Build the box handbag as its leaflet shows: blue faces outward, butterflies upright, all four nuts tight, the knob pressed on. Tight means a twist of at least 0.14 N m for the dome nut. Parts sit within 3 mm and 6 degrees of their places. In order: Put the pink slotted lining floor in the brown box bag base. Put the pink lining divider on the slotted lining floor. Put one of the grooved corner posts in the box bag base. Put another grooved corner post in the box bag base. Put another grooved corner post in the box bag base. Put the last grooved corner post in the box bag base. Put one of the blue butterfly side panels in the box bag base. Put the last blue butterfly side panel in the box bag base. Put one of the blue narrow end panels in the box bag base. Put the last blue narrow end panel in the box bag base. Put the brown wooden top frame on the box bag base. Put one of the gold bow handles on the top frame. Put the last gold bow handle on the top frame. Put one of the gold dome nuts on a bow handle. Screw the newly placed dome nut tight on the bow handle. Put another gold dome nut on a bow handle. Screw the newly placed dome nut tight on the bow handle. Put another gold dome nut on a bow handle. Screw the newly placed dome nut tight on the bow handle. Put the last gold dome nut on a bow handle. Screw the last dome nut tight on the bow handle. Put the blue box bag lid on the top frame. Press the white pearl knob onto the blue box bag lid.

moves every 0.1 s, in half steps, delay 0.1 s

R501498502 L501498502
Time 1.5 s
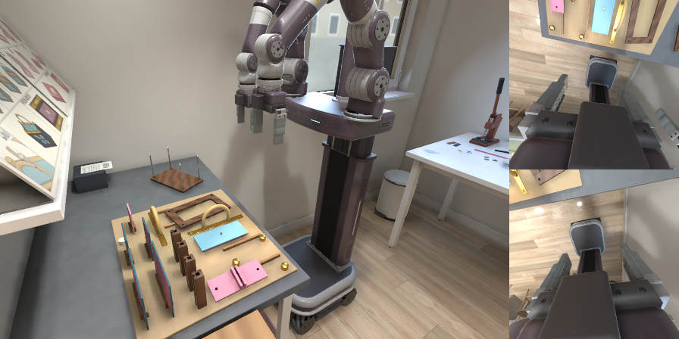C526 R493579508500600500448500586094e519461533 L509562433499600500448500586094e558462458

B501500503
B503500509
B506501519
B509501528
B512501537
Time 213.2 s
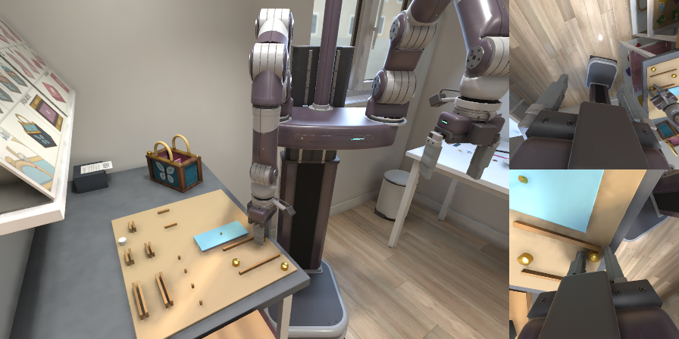C526 R508639413501600501548499588036e509512422 L604562377500600499400500499094e607463432

R500498500501500502463
hold
hold
hold
hold
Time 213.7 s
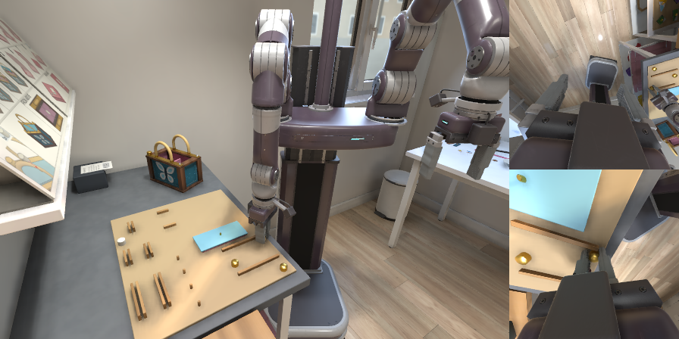C526 R508639413500600501548499588019e509512420 L604563377500600500400500499094e607463432

hold
hold
R499472503
R498444504499498498500
R489426505499492498500
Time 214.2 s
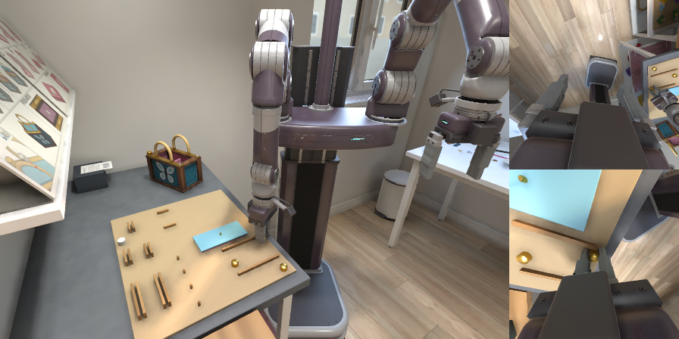C526 R508635413500600501548499588019e508506422 L604563377500600500400500499094e607463432

R476422511500486500500
R455434519501474502500
R435454525500462500500e450456519 Le500498500
R414468534500446500500e440470546
R397472548500434500500e436478556 Le501500502
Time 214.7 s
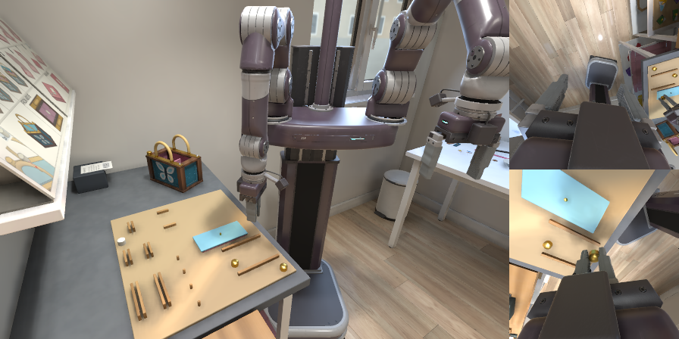C526 R496619416501600500526500597019e499492431 L604563377500600500400500499094e607463432

R393472563501426502500e435476557
R395470574502420503500e443476558
R404468583502418503500e445474557 Le501500497
R411468590502416503500
R421466597502416503500e458472563 Le500502500
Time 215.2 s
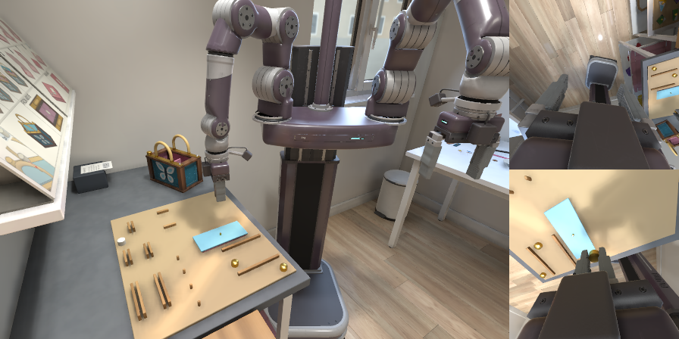C526 R470611433502600499457502590019e484485447 L604562377500600500400500499094e607463432

R431466605504414502500e467474566
R440466611503414501500
R447466614503416501500
R455468615504420502500
R464470614504422502500
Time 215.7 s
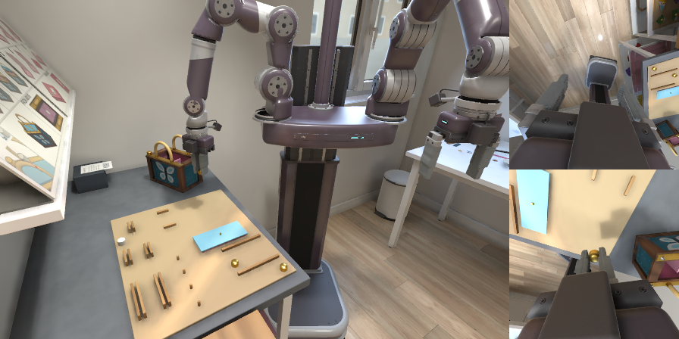C526 R453602460501600499406501534019e478479465 L604562377500600500400500499094e607463432

R474472610503428501500
R477472605503432501500
R476472606503432501500
R476476606503432501500
R478490592503440501500
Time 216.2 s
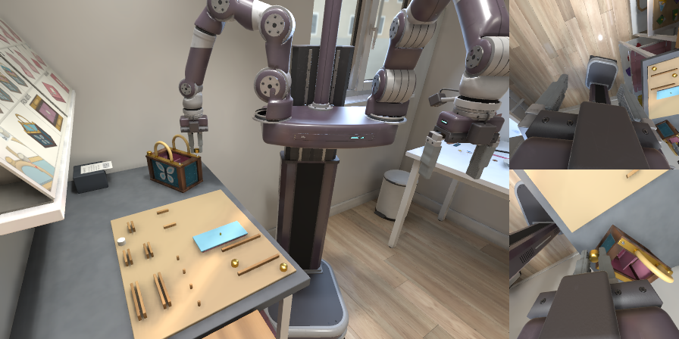C526 R445595488500600499405500469019e478477480 L604562377500600500400500499094e607463432

R485508573503452501500
R489530551503466501500
R494548533503478501500
R499548516
R502538506501496502500
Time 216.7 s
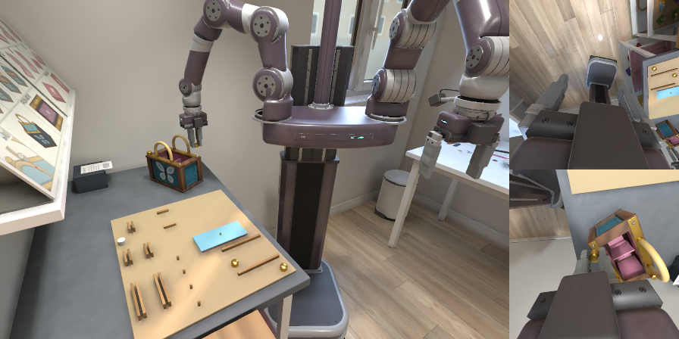C526 R442602503501600500420501440019e472484488 L604562377500600499400500499094e607463432

R501520502
hold
hold
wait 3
R504498499
hold
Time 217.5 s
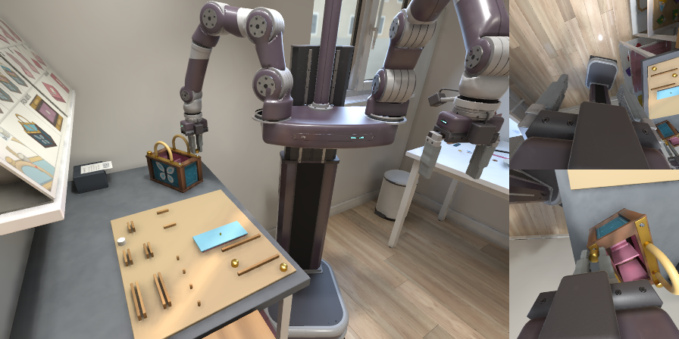C526 R441606503500600500421500439019e471486489 L604562377500600499400500499094e607463432

hold
hold
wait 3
R502502499499500498500
R500504500
R500506500497502499500
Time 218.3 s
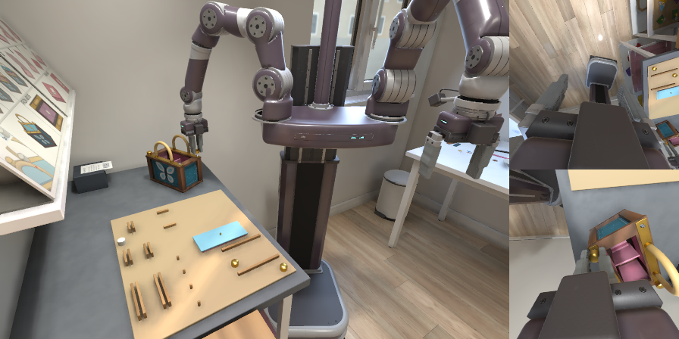C526 R442606503501600500421501439019e470487489 L604562377500600499400500499094e607463432

R500508500
R502508499
R502508499
R503508501
R503508501
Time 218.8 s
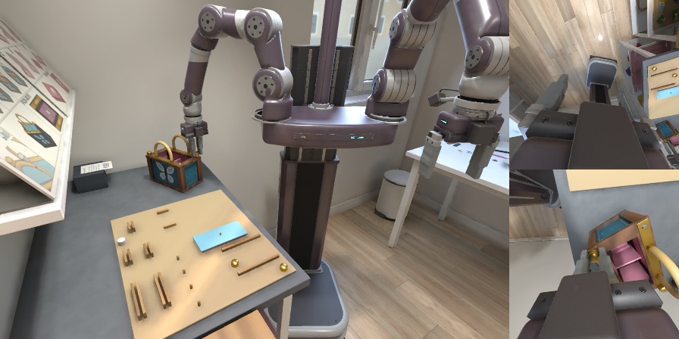C526 R442609503501600499420500440019e469489490 L604562377500600499400500499094e607463432

R500504500
R500498500
hold
hold
hold
hold
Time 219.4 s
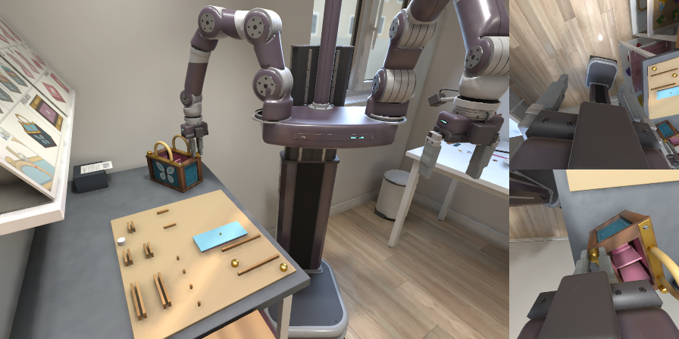C526 R442609503501600499420500440019e469489490 L604562377500600499400500499094e607463432

hold
R500498500501546502508
R500498500503592501500
R500498500502610499500
R500498500500612500500
R500498500500614500500
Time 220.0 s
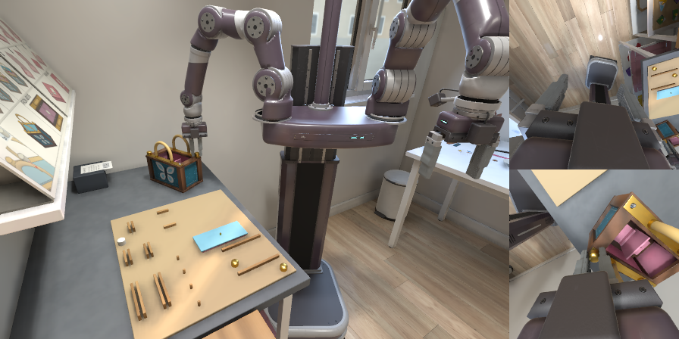C526 R442609503501600500400501499020e469489490 L604562377500600499400500499094e607463432

R500498500500612500500
R501498502500612500500
R501498502500614500500
R500498500502612499500
R500498500502612499500
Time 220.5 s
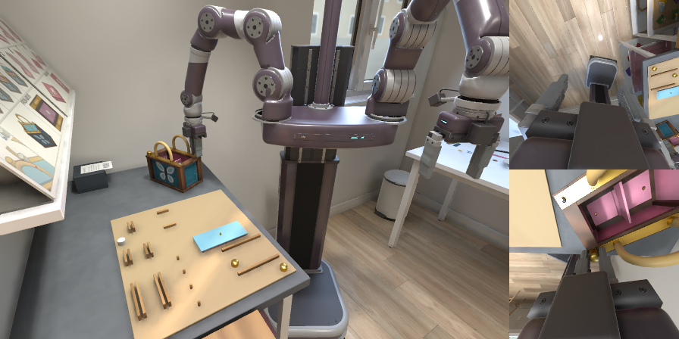C526 R442609503501600499450501586020e469489490 L604562377500600499400500499094e607463432

R500500500500612500500
R500500500500608500500
R500500500500582500500
R500500500500554500500
R500500500500540500500
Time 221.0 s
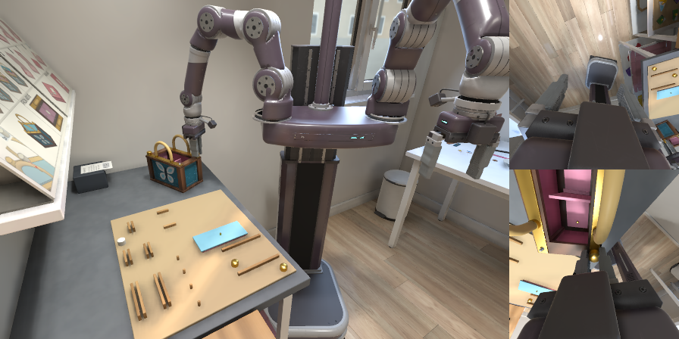C526 R442609503501600499535500594020e468489490 L604562377500600499400500499094e607463432

R500500500500536500500
R500500500501536502500
R500500500501542502500
R500500500500568500500
R500500500500596500500
